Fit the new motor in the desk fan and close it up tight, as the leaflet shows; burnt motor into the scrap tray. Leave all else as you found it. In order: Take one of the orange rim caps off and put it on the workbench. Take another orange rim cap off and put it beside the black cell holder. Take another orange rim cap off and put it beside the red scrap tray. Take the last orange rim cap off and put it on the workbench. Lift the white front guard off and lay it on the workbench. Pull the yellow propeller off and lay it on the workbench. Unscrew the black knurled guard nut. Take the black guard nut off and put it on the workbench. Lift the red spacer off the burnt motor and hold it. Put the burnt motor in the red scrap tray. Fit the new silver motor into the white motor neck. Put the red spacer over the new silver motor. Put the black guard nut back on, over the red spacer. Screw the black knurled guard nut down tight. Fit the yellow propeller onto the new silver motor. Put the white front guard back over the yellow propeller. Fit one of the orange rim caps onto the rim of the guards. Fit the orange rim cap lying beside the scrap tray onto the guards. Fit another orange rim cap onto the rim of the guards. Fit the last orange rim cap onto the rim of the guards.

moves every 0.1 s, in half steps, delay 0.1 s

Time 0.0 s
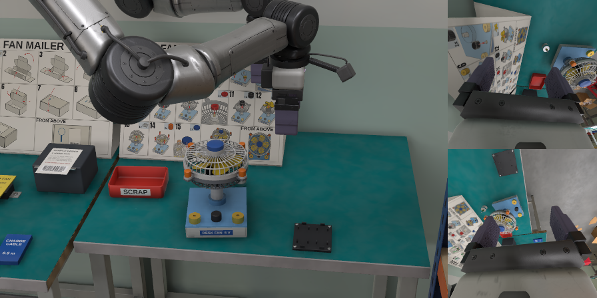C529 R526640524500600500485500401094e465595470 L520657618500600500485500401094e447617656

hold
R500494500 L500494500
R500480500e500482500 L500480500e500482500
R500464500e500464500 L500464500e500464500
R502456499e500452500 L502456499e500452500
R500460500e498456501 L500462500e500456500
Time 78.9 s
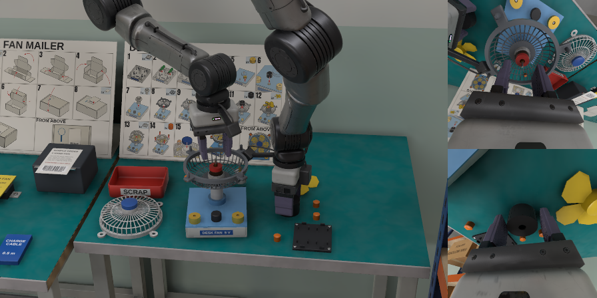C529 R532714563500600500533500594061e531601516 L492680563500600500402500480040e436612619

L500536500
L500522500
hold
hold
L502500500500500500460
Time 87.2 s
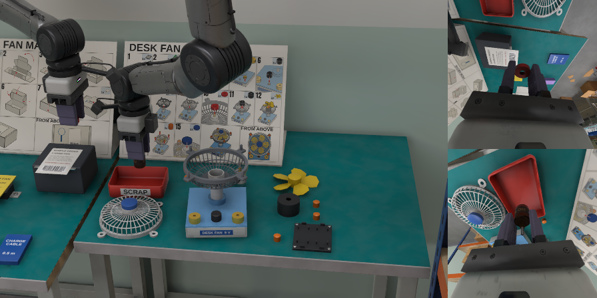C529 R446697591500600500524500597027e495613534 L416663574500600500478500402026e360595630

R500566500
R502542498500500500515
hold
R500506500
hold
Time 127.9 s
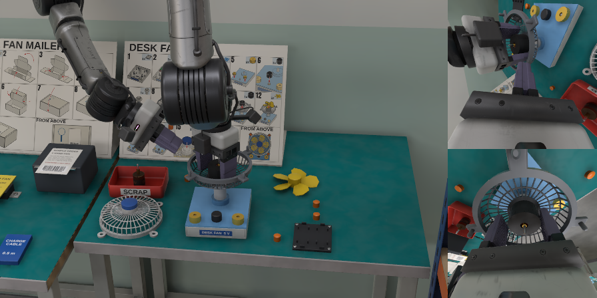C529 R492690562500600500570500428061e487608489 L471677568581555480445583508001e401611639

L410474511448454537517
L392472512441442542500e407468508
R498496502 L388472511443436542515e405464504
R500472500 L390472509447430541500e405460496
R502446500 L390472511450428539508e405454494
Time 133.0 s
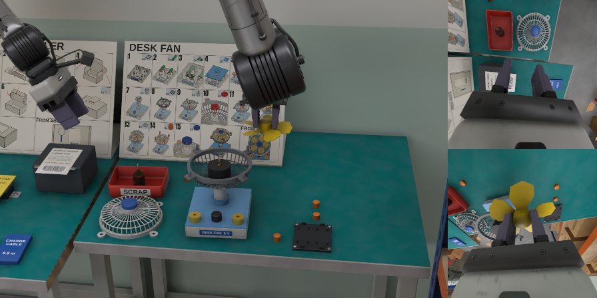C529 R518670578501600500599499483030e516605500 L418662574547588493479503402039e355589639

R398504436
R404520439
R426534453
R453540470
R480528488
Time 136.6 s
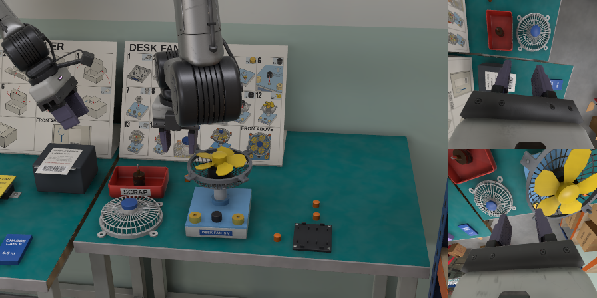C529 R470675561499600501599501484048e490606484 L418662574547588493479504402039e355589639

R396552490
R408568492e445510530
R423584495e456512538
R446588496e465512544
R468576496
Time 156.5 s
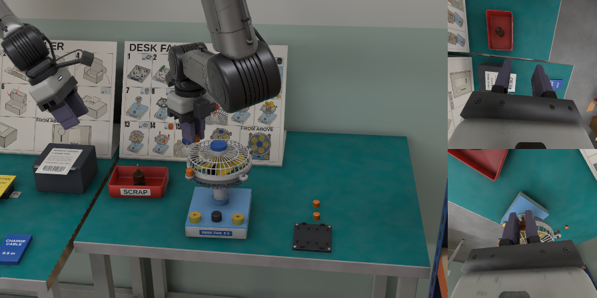C529 R480679581500600500578500563014e506610507 L418662574547588493479504402039e355589639

R500500500
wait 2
R500508498
R501516496
R498518498
R500516500
R500516500
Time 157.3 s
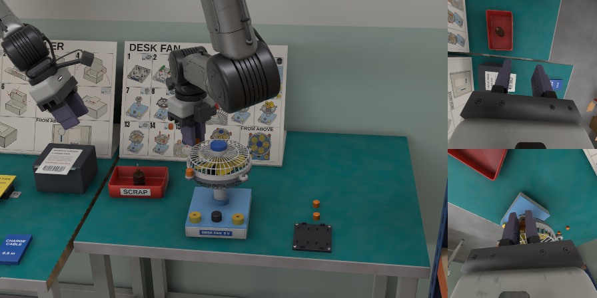C529 R480681580500600500578500563014e506610507 L418662574547588493479504402039e355589639

R500514500
R500504500
R500496500
hold
R500496500500502500500
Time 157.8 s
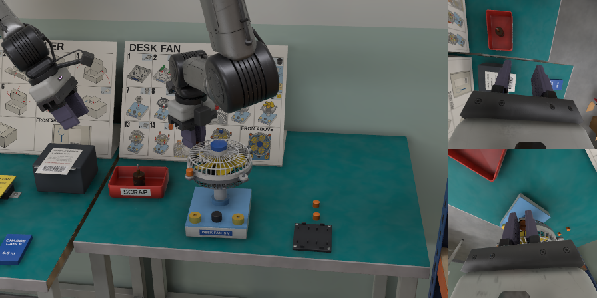C529 R480683581500600500578500563014e505611507 L418662574547588493479504402039e355589639

hold
hold
R500500500
hold
hold
hold
R500500500500500500514
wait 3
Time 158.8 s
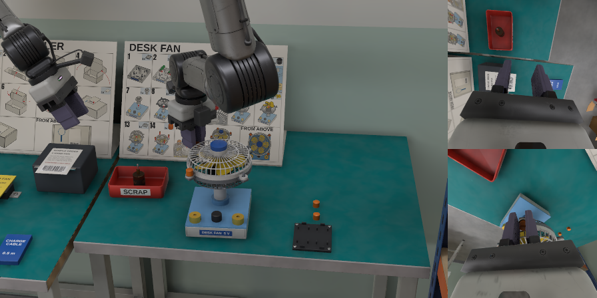C529 R480683581500600500578500562014e505611507 L418662574547588493479504402039e355589639

hold
hold
R500498500
R502476498
R509450498500502500500
R535436488500512500500
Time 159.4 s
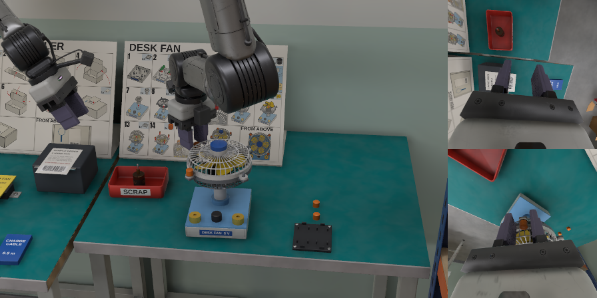C529 R480682580500600500578500562028e505610507 L418662574547588493479504402039e355589639

R567438478500522500500
R596454468500532500500
R611476462500538500500
R616498459500540500500
R617512462500540500500
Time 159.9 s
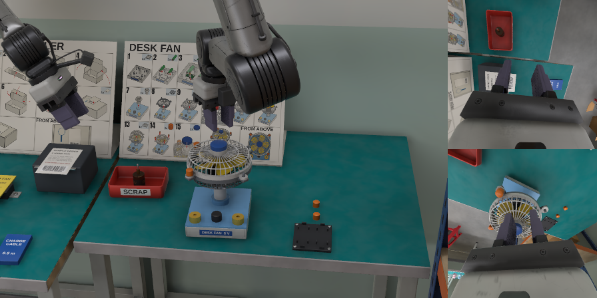C529 R497669575500600500589500545028e514605496 L418662574547588493479504402039e355589639

R615526463500538498500
R611538462498538498500
R605552463498536500500
R600562466500534500500
R591574471502530500500
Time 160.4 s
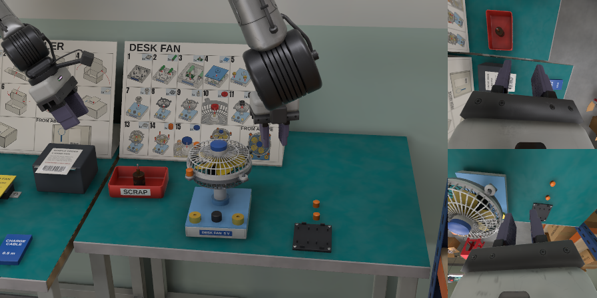C529 R526676565500600499599500512028e521600489 L418662573547588493479504402039e355589639

R579586472500526500500
R563598478500522498500
R548604485500516498500
R529596489500510500500
R515574497
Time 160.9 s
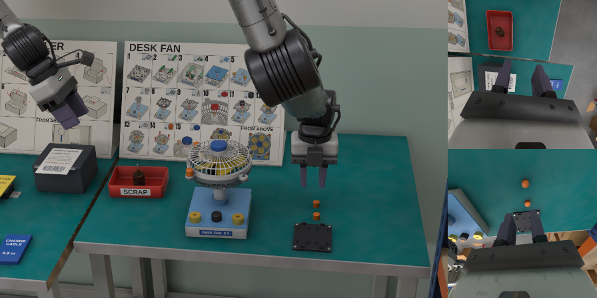C529 R545699558500600500600500490028e521603499 L418662574547588493479504402039e355589639

R504542501500502498500
R500516500
hold
hold
hold
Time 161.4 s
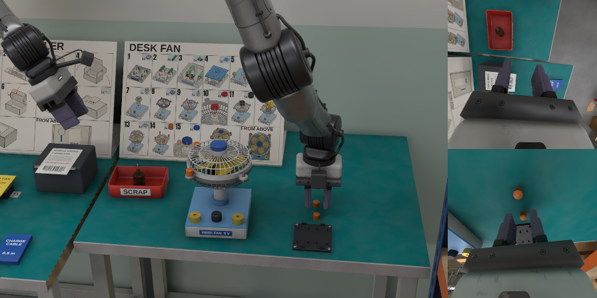C529 R547710558500600500599500488028e519606507 L418662574547588493479504402039e355589639

R500516502500498500500
R500530502
R499536504
R500530502500500500472
R500518500
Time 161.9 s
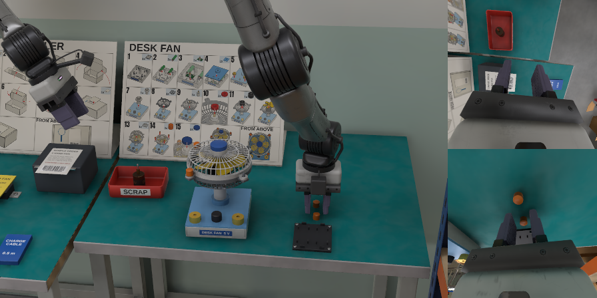C529 R547714558500600500599500489028e519607512 L418662574547588493479504402039e355589639

R500508500
hold
hold
hold
R500496500
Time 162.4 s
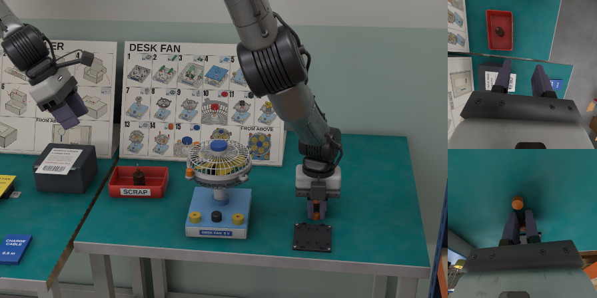C529 R547717558500600500599500489014e518607515 L418662574547588493479504402039e355589639

R496474501500502500500
R489448506500506500500
R475422512500516502500
R461404521500526502500
R450398529500532500500
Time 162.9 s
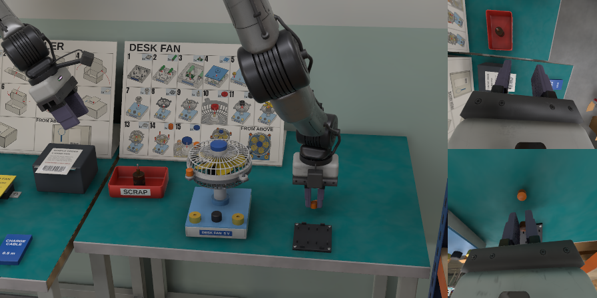C529 R544708560500600500599500484014e518606506 L418662573547588493479503402039e355589639

R441402531500536500500
R434406536500542500500
R432412538500546500500e463508483
R425418542500548500500
R420428544500550500500
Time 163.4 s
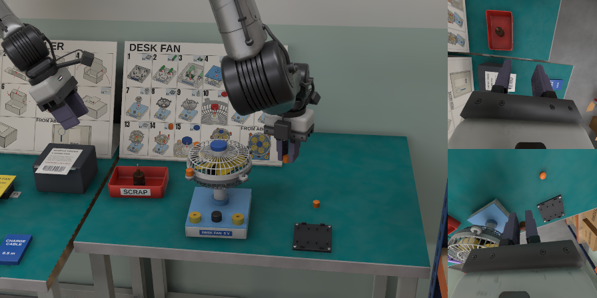C529 R530683568500600500588500452014e511606494 L418662574547588493479504402039e355589639

R423458542500548500500
R436492535500542500500
R457522524500528502500
R477538512500514500500
R493532503
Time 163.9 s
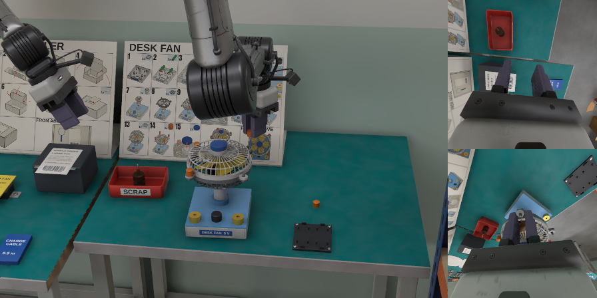C529 R513675577500600500565500424014e496611499 L418662574547588493479504402039e355589639

hold
hold
hold
hold
R498510500
R498520500500500502500
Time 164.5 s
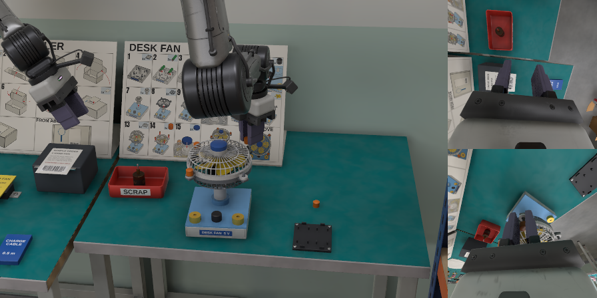C529 R512679577500600500563500423014e495611500 L418662574547588493479504402039e355589639

R498526502
R500522502
R498508500
R498496500
R498494500
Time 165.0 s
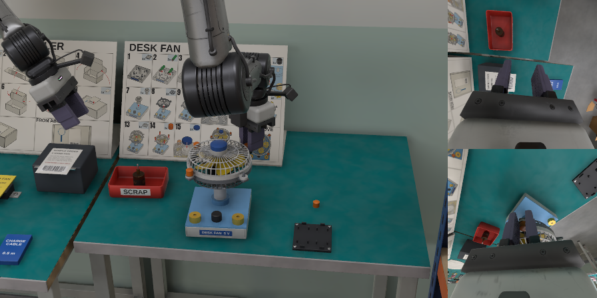C529 R512683577499600500563500423014e495611502 L418662574547588493479504402039e355589639

R498494500
hold
hold
R500500500500500500500
hold
hold
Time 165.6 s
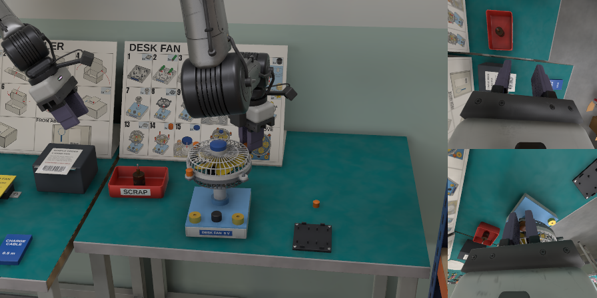C529 R512683577500600500563500423014e495611501 L418662574547588493479504402039e355589639

hold
R500498498500500500514
hold
hold
hold
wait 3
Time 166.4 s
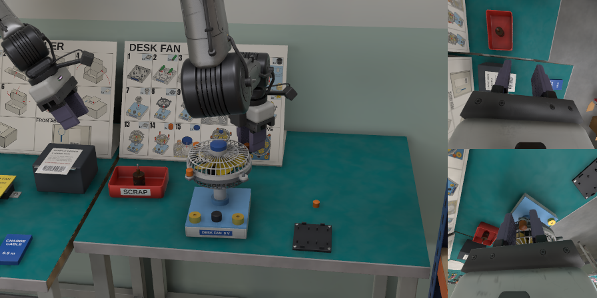C529 R512683577500600500563500423028e495611501 L418662574547588493479504402039e355589639

R500480500500498500500
R504452501500496500500
R522444494500476500500
R543458486500450500500
R563488480500426500500
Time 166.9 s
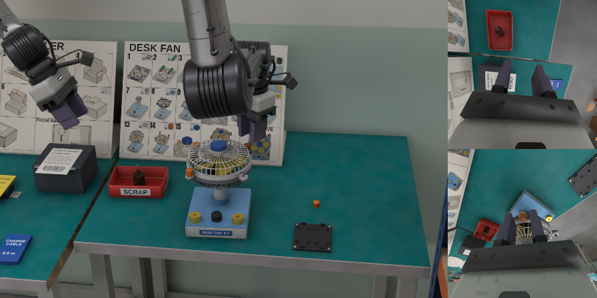C529 R513676577500600500568500427028e497610499 L418662574547588493479504402039e355589639

R574518478498412502500
R576544474498406502500
R578558474500404500500
R579572472502404500500
R578582474502406500500
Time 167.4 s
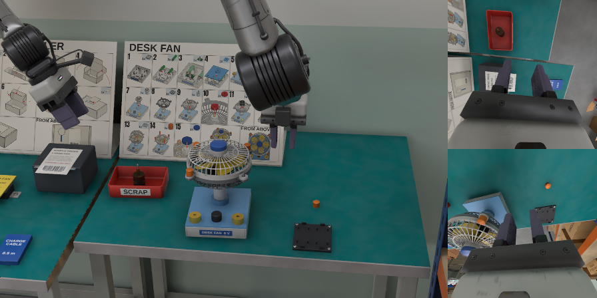C529 R531681571500600500600500493028e519604497 L418662574547588493479504402039e355589639

R574590476500410500500
R567596478500416500500
R550588485500436500500
R531572490500460500500
R511546494500482500500
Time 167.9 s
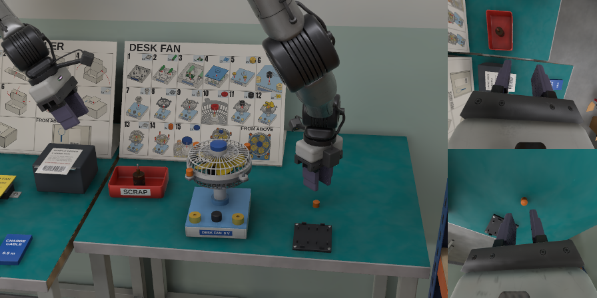C529 R549704565499600500578501562028e529601510 L418662574547588493479504402039e355589639

R503520496
hold
hold
hold
R500514500500498498500
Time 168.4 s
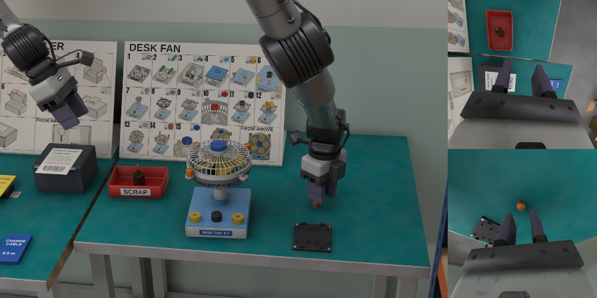C529 R550710565499600500573500568028e528603515 L418662574547588493479504402039e355589639

R502528500
R500534502
R500528502500500500472
R500518500
hold
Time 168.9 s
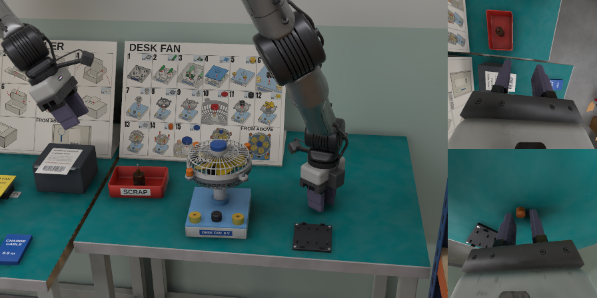C529 R550716565500600500572500569028e525604522 L418662574547588493479504402039e355589639

hold
hold
hold
R500496500
R494474497
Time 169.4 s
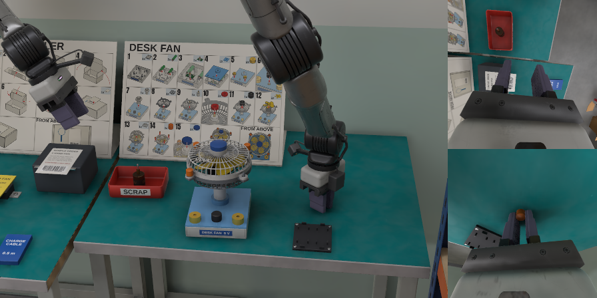C529 R550717565500600500572500569014e525604523 L418662574547588493479504402039e355589639

R483448491
R467426481500502500500
R452416476
R440410472500504500500
R433408467500504500500
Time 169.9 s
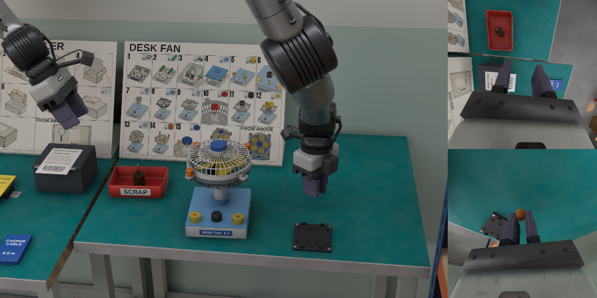C529 R545703562501600500573500568014e529601504 L418662574547588493479503402039e355589639

R426408463500504502500
R420410462500504502500
R416418461500504502500
R410426458500504500500
R414448459500504500500
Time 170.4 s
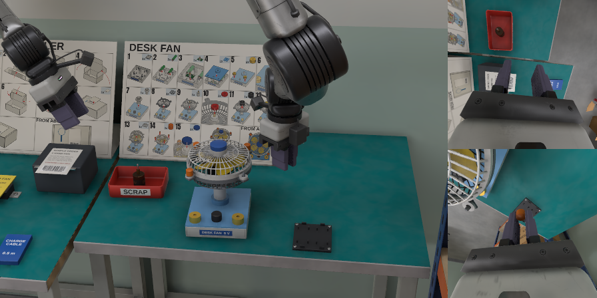C529 R526680553500600500575500566014e528593482 L418662574547588493479503402039e355589639

R420478462500504502500
R442514473500504502500
R467538483
R487538493
hold
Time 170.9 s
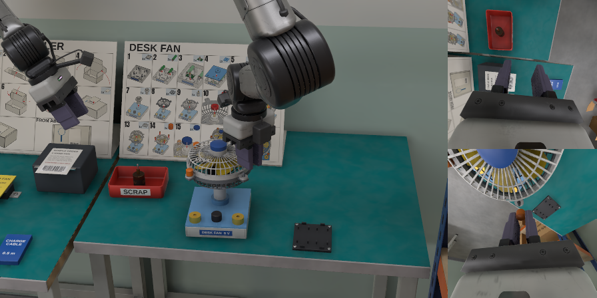C529 R509677545500600500577500563014e521592474 L418662574547588493479504402039e355589639

hold
hold
hold
R500512500
R500522500
R500526502
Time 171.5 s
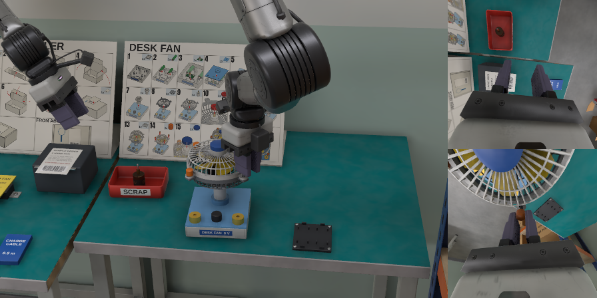C529 R509680544500600500577500563014e520593475 L418662574547588493479504402039e355589639

R500522500
R500508500
R498498500
R500496500
hold
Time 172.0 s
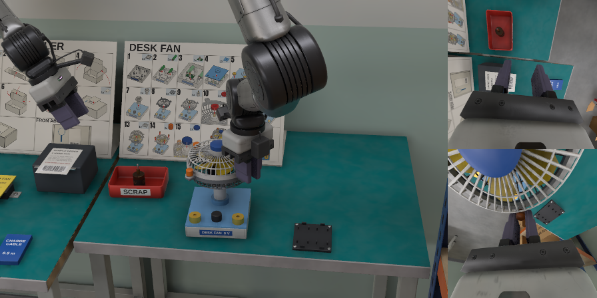C529 R509683545500600500577500563014e519594476 L418662574547588493479504402039e355589639

hold
R500500500
hold
hold
hold
R500500500500500500514
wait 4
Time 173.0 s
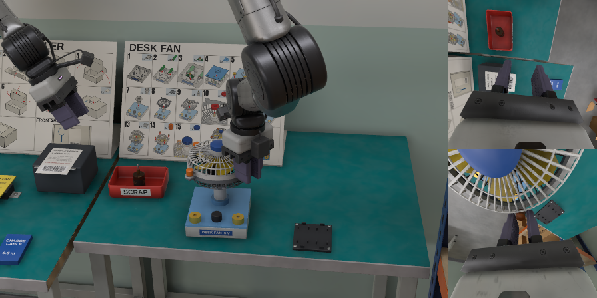C529 R509683545500600500577500563023e519594476 L418662574547588493479504402039e355589639

hold
R500492498
R501472496
R509452485500500500512
R523438464
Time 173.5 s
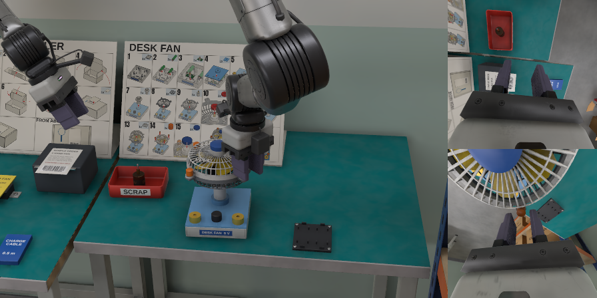C529 R509679544500600500577500563028e520593475 L418662574547588493479504402039e355589639

R536432442500500500525
R543428427
R544434431500500500532
R535450444
R524468462
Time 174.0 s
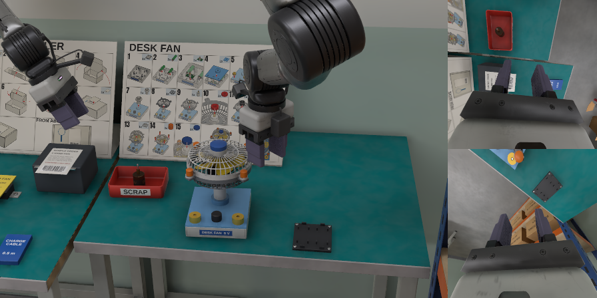C529 R518662529500600500577500564049e528576461 L418662573547588493479503402039e355589639

R512484480
hold
hold
hold
hold
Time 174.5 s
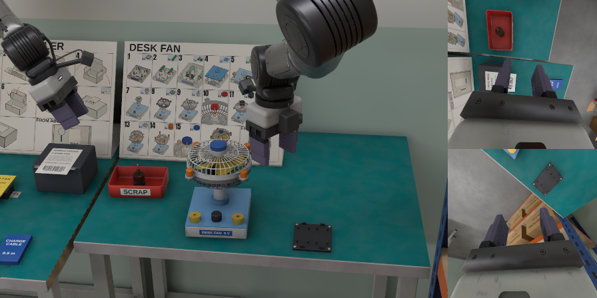C529 R520659526500600500577500564060e531569457 L418662574547588493479504402039e355589639

hold
hold
hold
hold
hold
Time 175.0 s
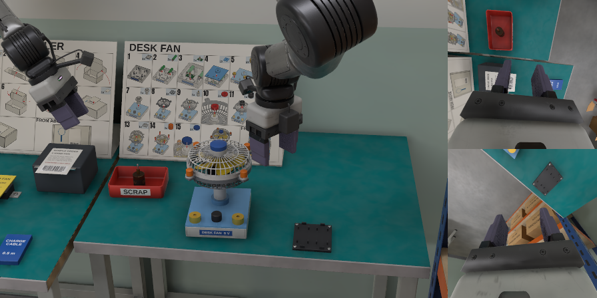C529 R520659526500600500577500564060e531569457 L418662574547588493479504402039e355589639

done
